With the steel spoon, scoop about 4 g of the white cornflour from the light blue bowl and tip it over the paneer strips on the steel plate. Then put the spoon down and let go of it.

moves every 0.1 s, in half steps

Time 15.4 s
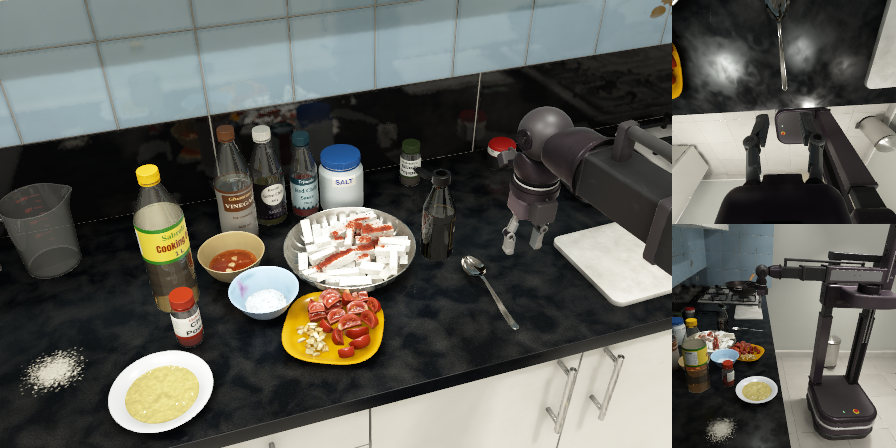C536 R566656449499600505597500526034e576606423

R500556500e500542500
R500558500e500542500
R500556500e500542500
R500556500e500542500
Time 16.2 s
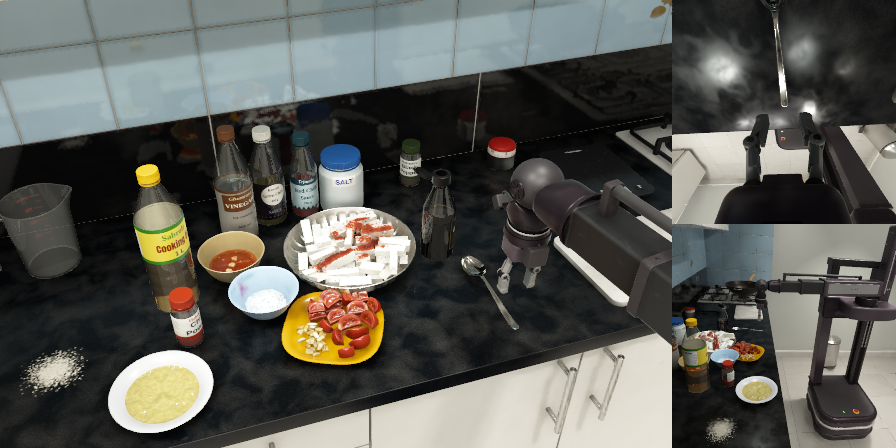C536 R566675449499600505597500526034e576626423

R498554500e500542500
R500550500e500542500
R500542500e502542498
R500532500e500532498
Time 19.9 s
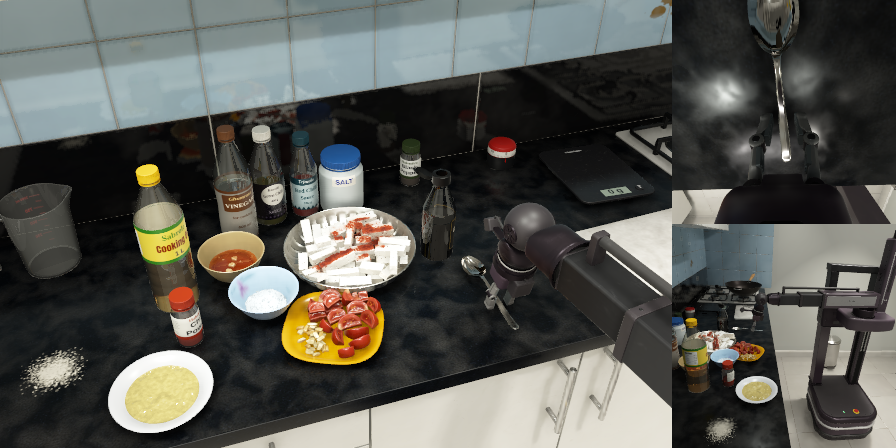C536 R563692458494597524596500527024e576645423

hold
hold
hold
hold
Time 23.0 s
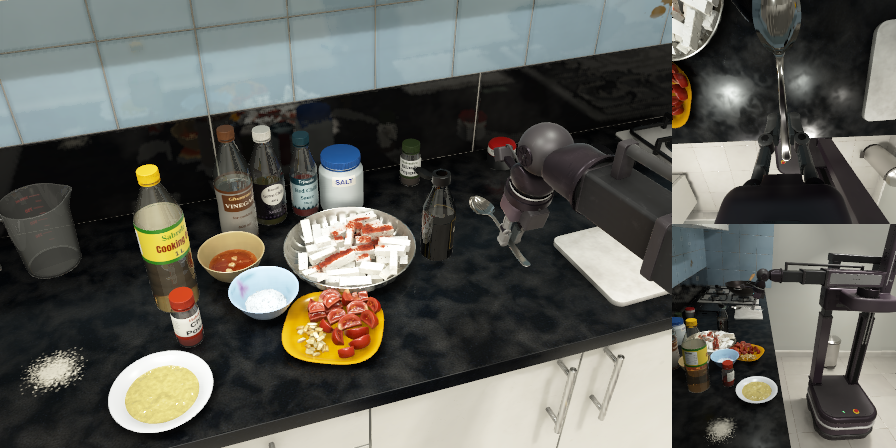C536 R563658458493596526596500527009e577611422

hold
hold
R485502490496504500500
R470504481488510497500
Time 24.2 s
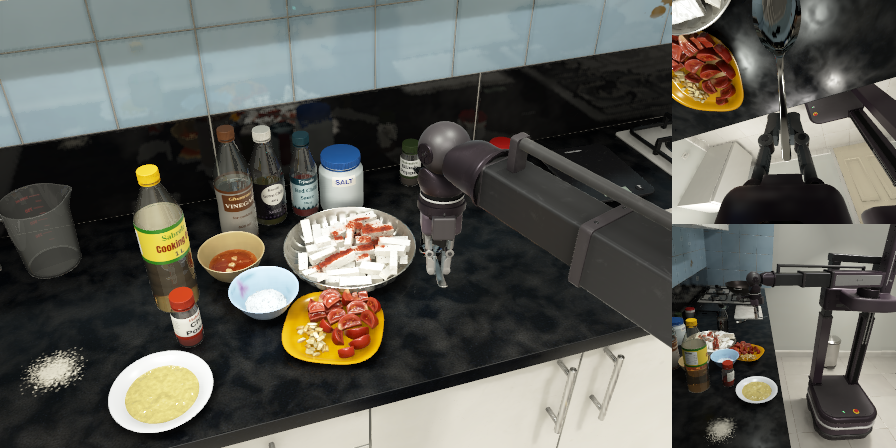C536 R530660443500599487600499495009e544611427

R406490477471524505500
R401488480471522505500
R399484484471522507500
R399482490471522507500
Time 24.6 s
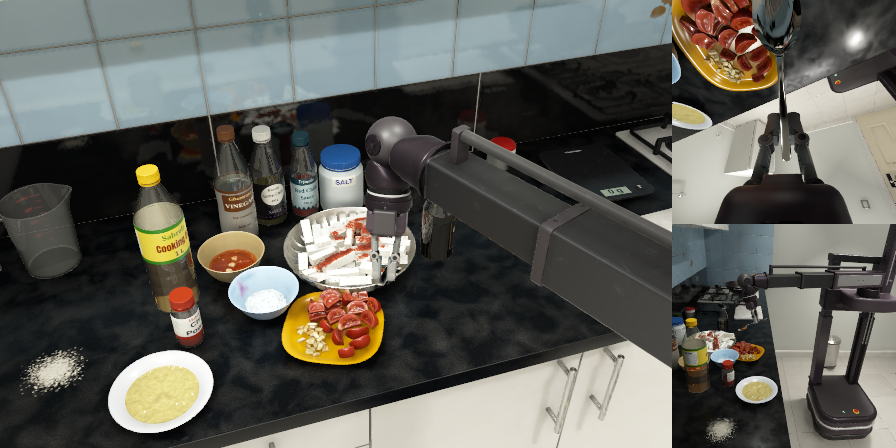C536 R509657438492594466598500478009e527611434

R396480494471522509500
R396478500473522509500
R395476504475522512500
R397472510475520512500
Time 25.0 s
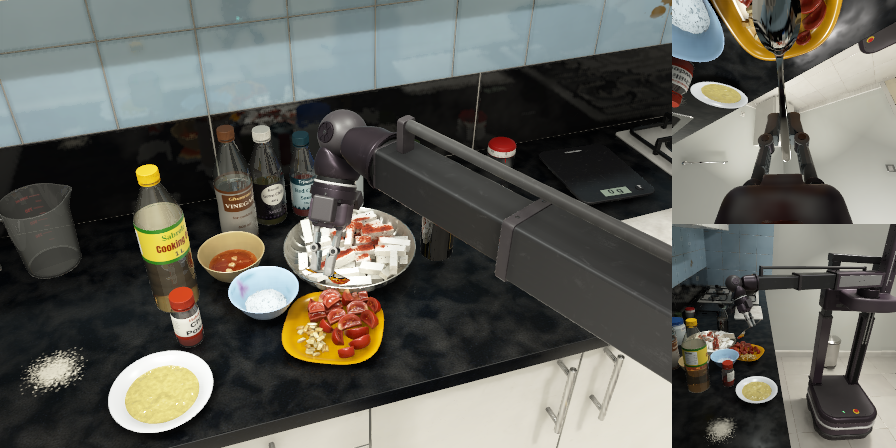C536 R486653437480584450593500462009e511612442

R398472516477520512500
R400472520479520512500
R403470520479520514500
R411470523481518512500
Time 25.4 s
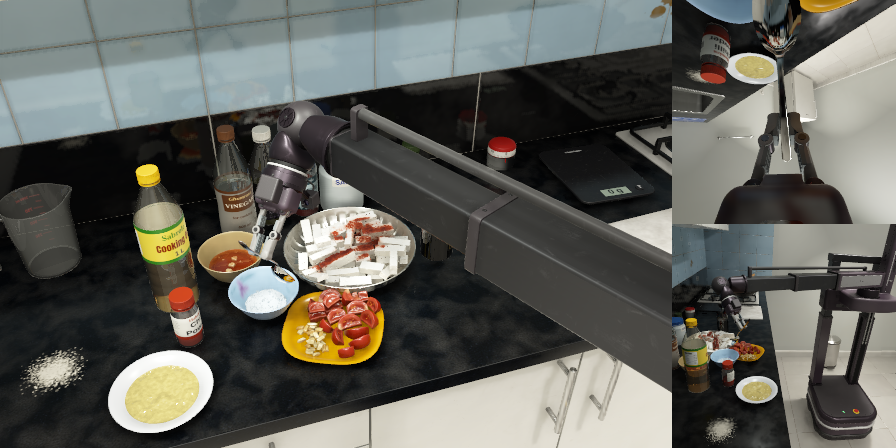C536 R464647441465572440586500449009e497612451

R434476521485514511500
R454484516491510507500
R479492508496506504500
R494498503
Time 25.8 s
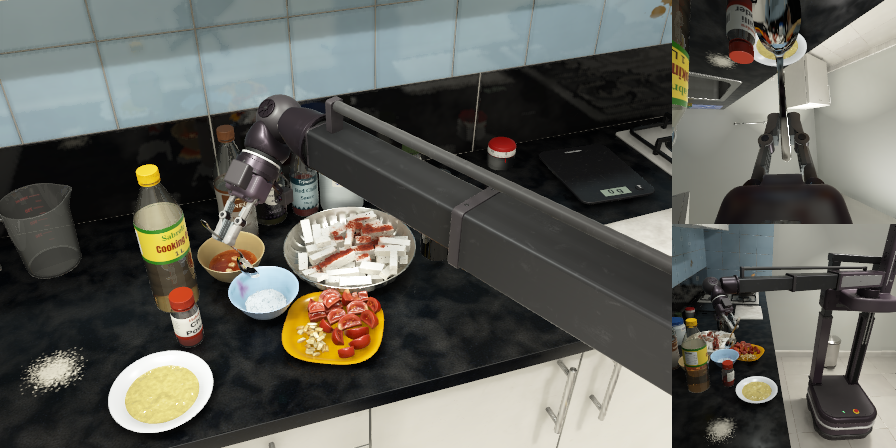C536 R453643445457565438582499443009e490611455

hold
hold
hold
R500510500e502512500
R500526500e502528500
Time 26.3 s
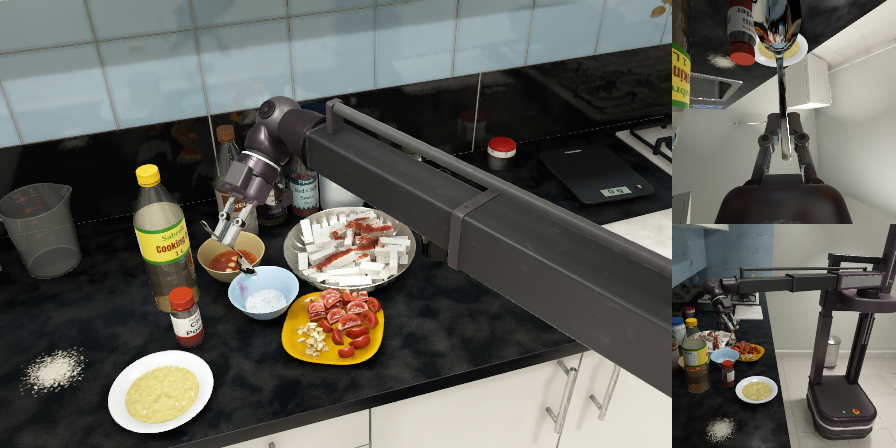C536 R453645445456565438582500442009e490612455

R500542500e500538498
R500550500e500544498
R500554500e498544496
R500552500e500544498
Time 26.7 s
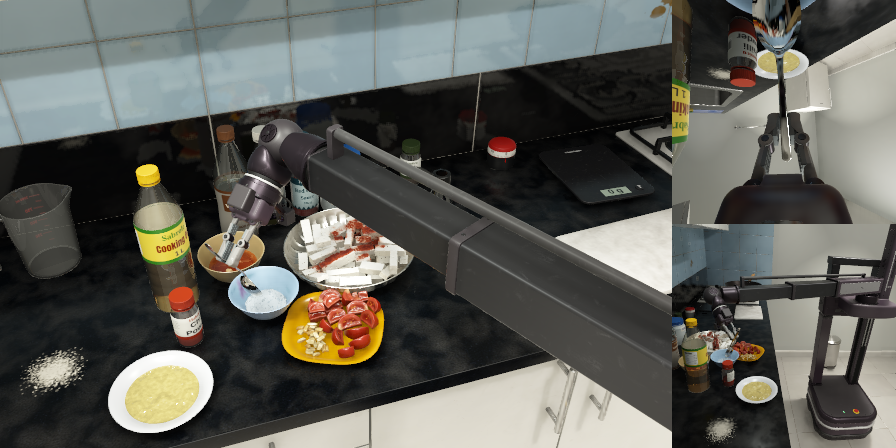C536 R453655445457566438582500442009e490622455

R500544500e502542500
R500530500e504536502
R500512500498500502500
hold
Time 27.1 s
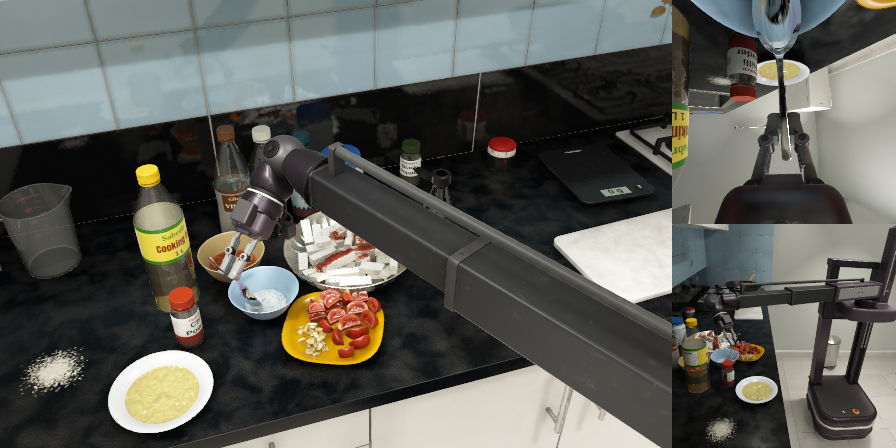C536 R453660445456565438582500442009e490629455

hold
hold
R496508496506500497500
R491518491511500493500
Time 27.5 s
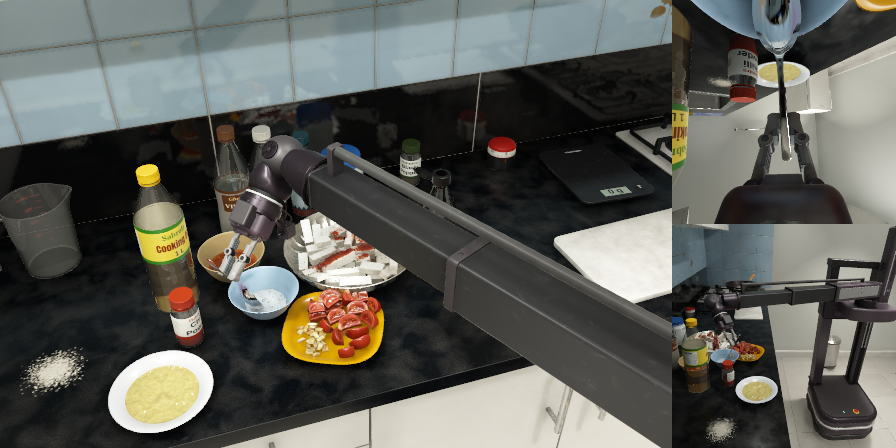C536 R452661444457567440582500442009e490628455

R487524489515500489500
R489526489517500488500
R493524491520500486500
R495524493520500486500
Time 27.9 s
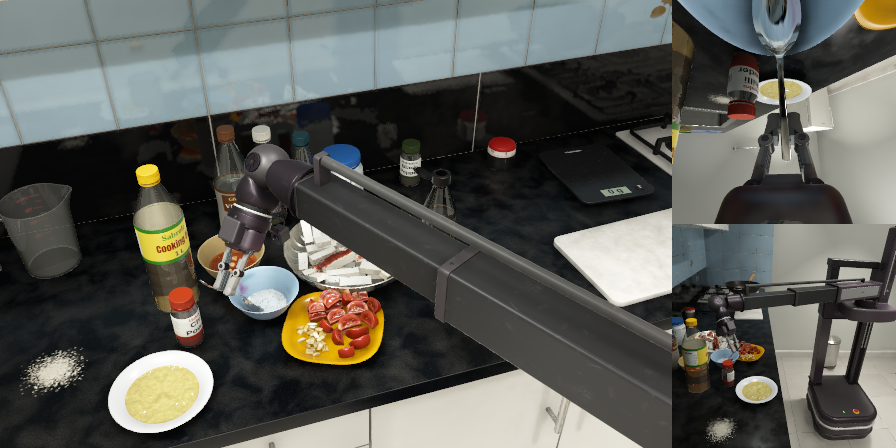C536 R450666442464578449582500442009e485628449

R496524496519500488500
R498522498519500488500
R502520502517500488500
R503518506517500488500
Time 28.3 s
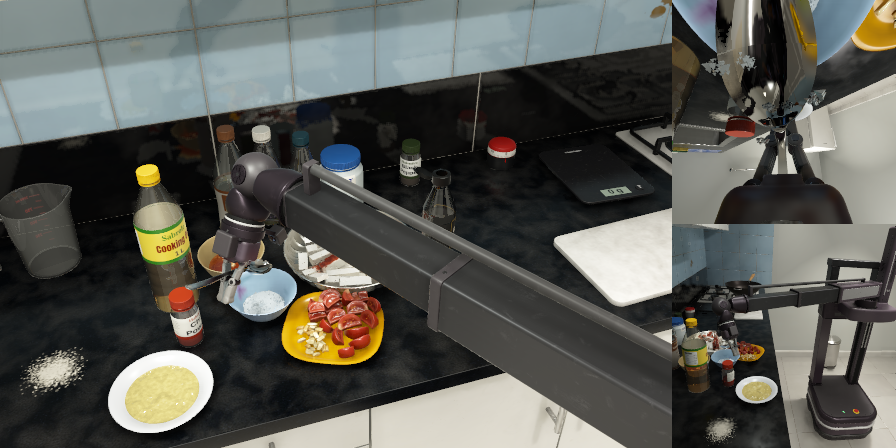C536 R450671442472588461582500442000e481628443

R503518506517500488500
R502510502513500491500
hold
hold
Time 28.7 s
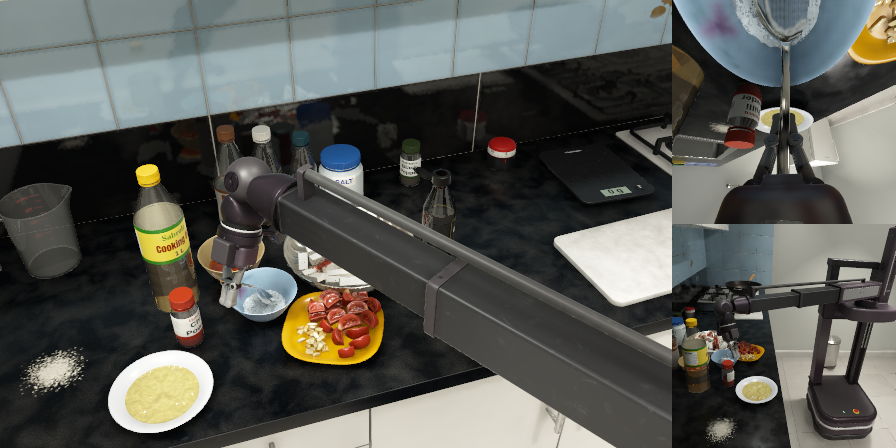C536 R450673443476592467582500442000e480629440

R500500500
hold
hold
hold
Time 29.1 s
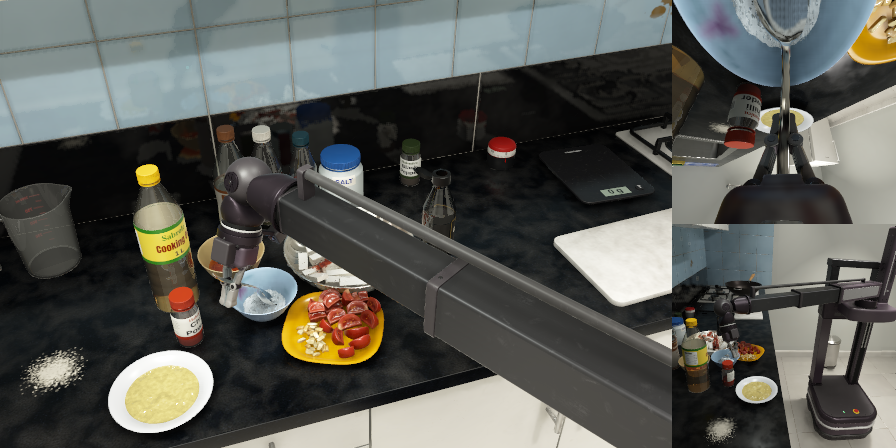C536 R450673443477592467582500442000e479629440

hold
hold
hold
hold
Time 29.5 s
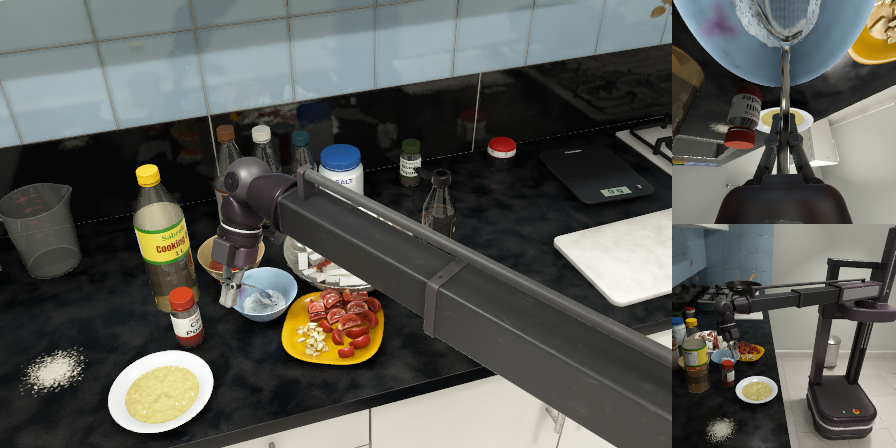C536 R450673443476592467582500442000e479629440

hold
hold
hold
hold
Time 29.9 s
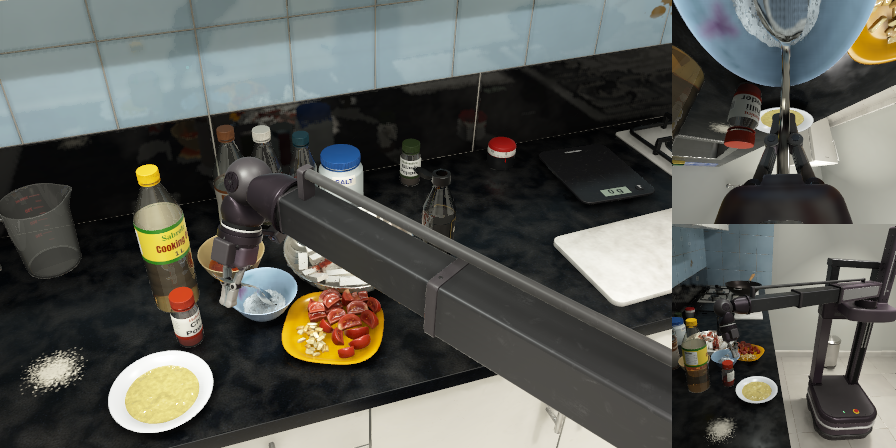C536 R450673443476592467582500442000e480629440

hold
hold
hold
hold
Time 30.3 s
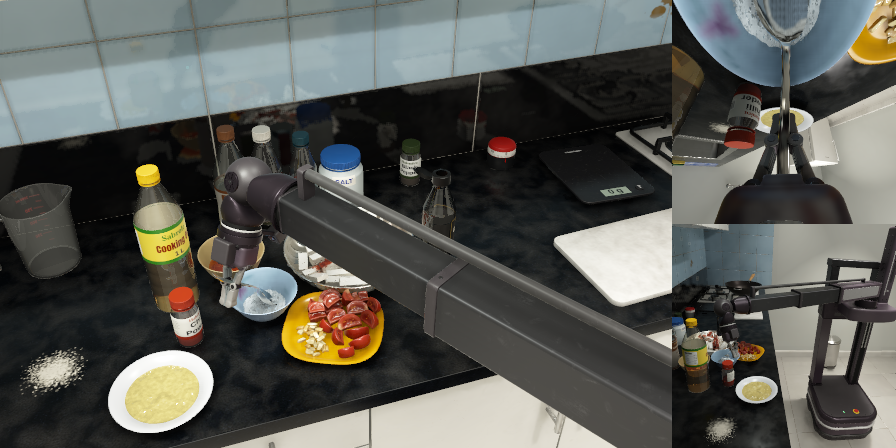C536 R450673443476592467582500442000e479629440

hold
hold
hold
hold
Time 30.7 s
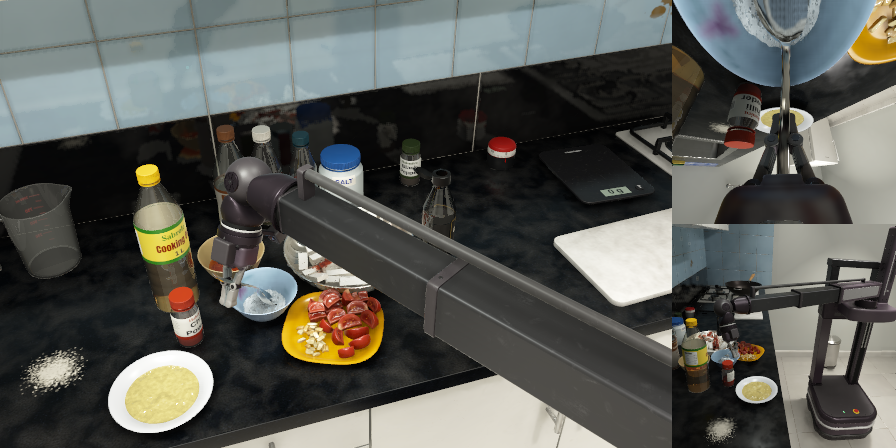C536 R450673443476592467582500442000e479629440

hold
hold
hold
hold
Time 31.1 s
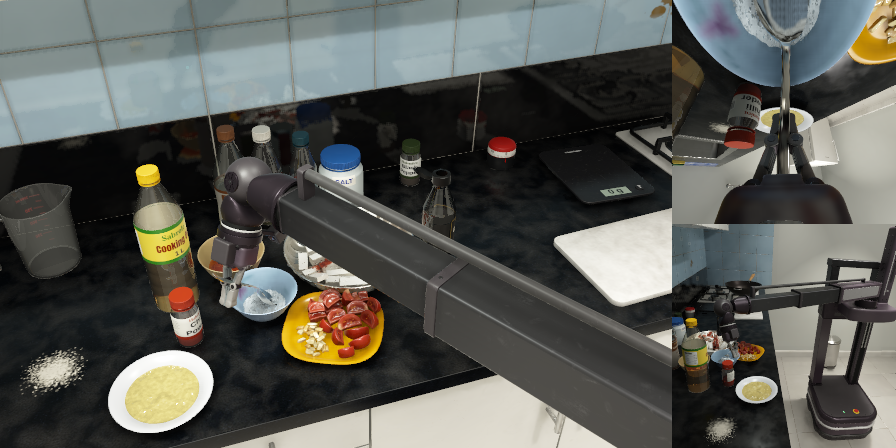C536 R450673443476592467582500442000e479629440

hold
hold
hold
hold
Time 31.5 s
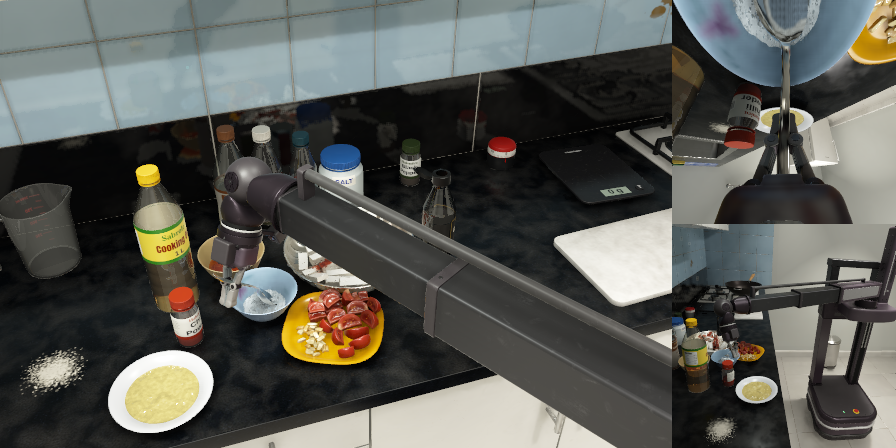C536 R450673443476592467582500442000e479629440

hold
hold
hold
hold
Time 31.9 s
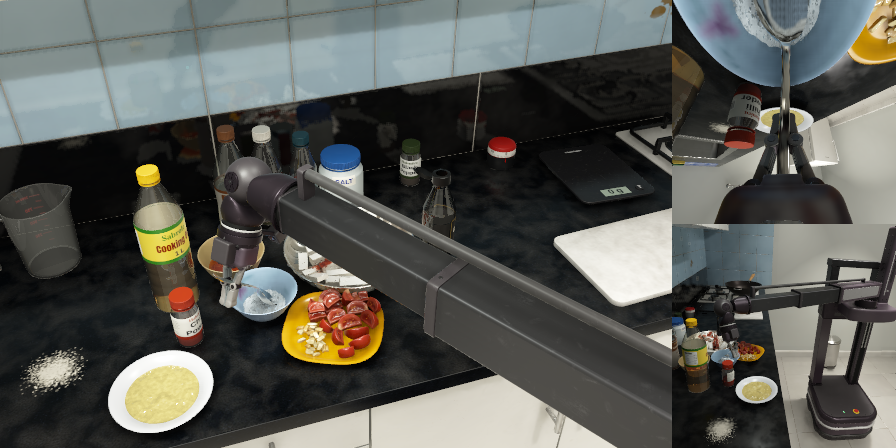C536 R450673443476592467582500442000e479629440

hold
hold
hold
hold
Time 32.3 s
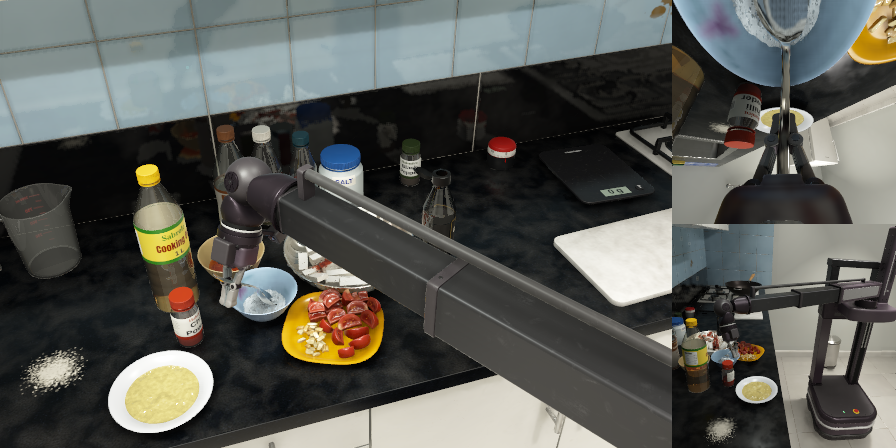C536 R450673443476592467582500442000e479629440

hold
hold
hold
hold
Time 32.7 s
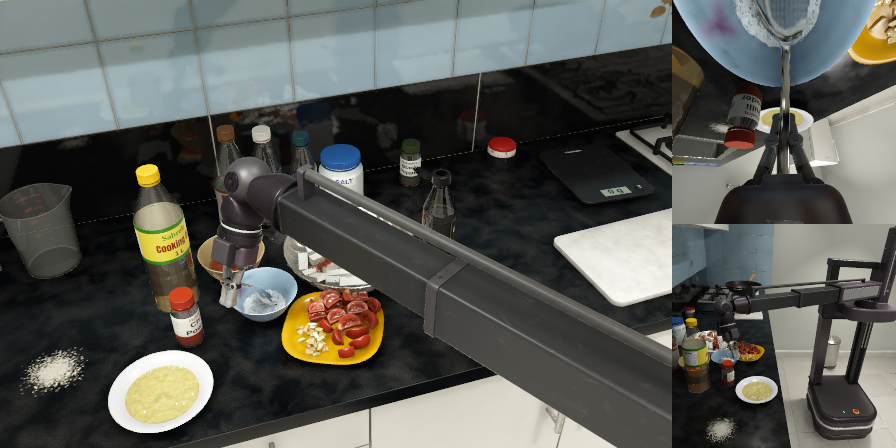C536 R450673443476592467582500442000e479629440

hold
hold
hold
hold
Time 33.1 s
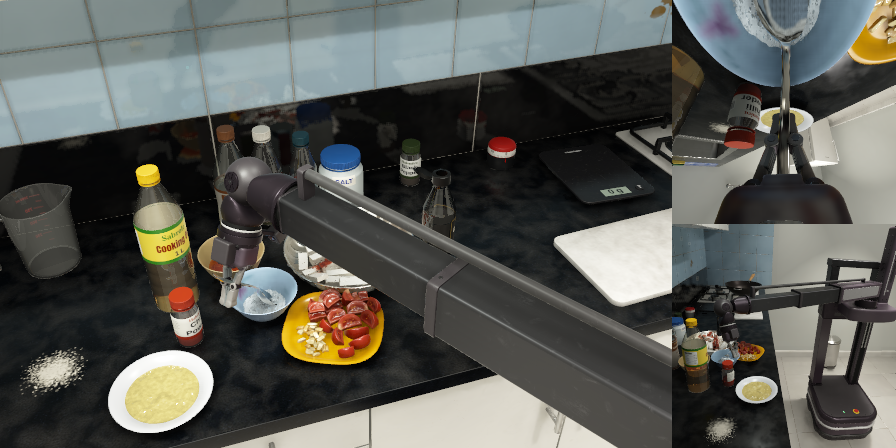C536 R450673443476592467582500442000e479629440

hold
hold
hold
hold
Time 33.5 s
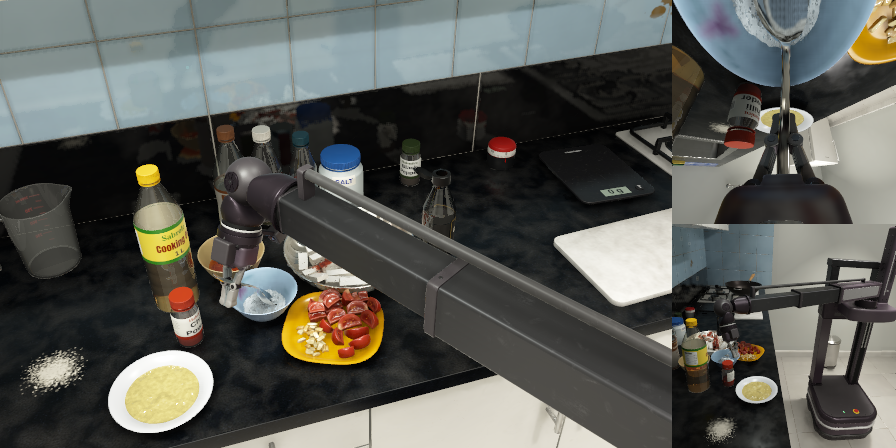C536 R450673443476592467582500442000e479629440

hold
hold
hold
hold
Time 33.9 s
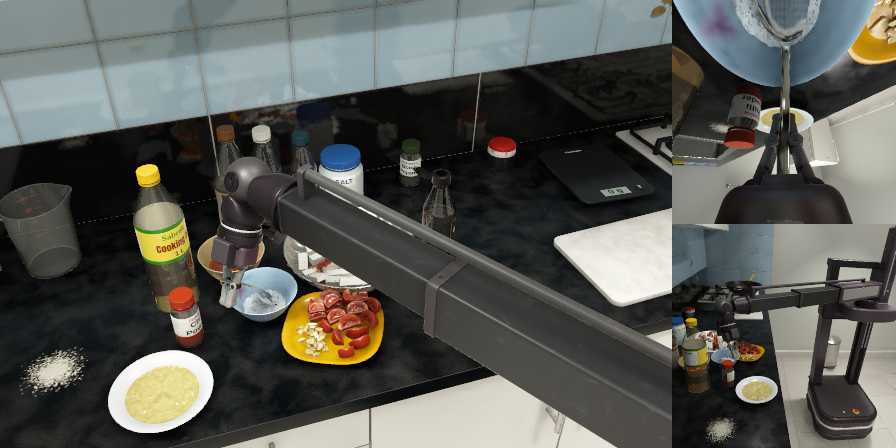C536 R450673443476592467582500442000e479629440

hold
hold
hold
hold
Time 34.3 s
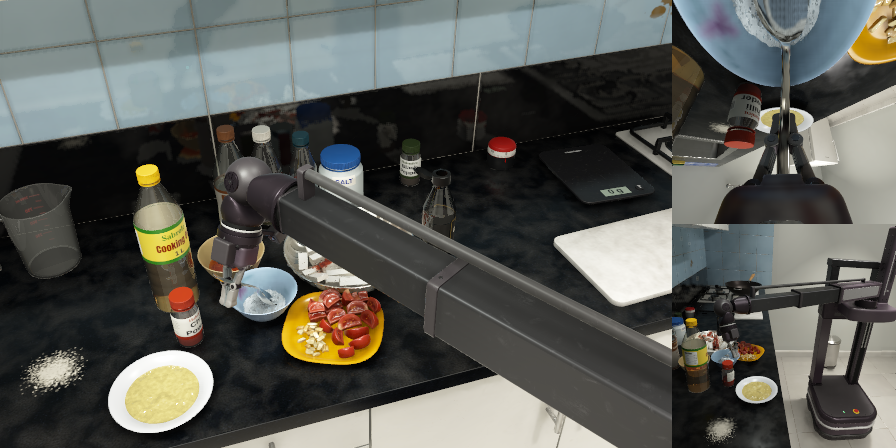C536 R450673443476592467582500442000e480629440

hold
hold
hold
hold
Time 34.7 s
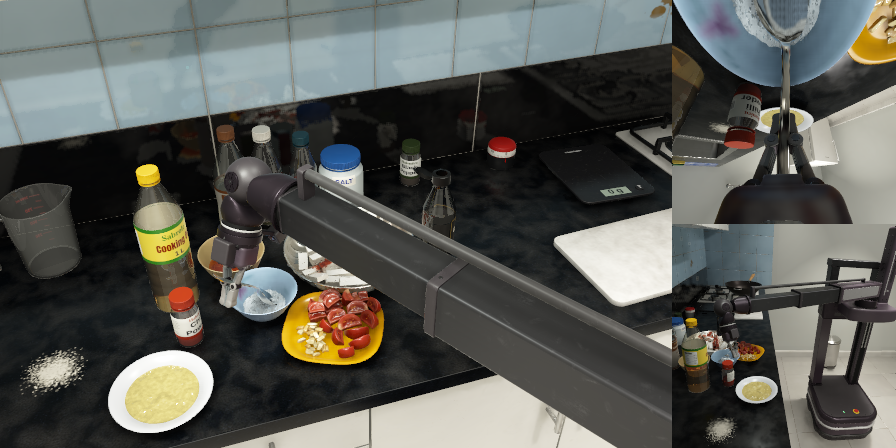C536 R450673443476592467582500442000e479629440

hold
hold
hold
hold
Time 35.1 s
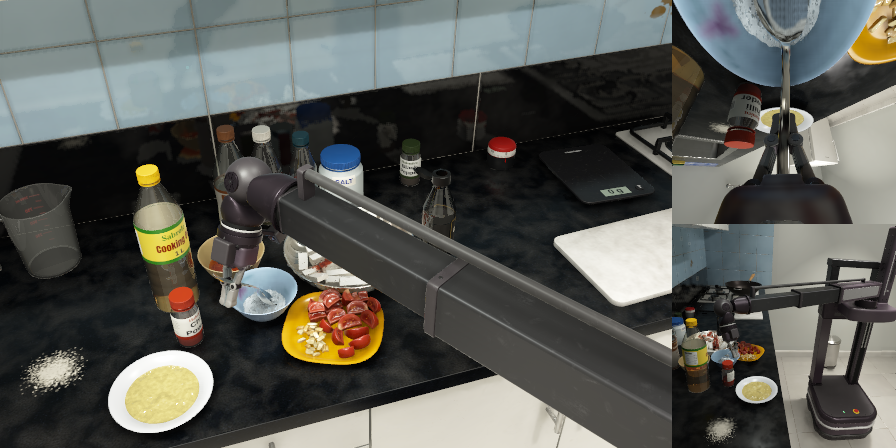C536 R450673443476592467582500442000e479629440

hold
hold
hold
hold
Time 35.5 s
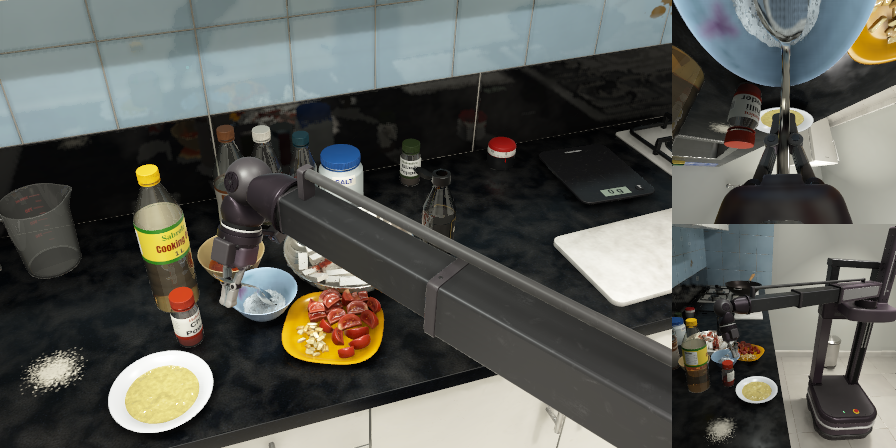C536 R450673443476592467582500442000e479629440

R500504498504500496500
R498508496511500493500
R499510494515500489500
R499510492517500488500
